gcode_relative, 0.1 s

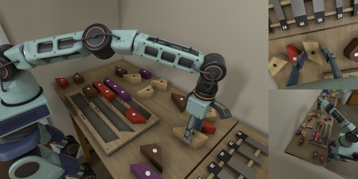R 494 -517 49, 0 1 -100, -100 -8 0, 65. Base. Camera 75 -695 537, 50 65 -57, 78 -62 -3

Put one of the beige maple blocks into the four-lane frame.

G91 G1 X0.0 Y0.0 Z0.0 A0.0 B0.0 C0.0 S45.0
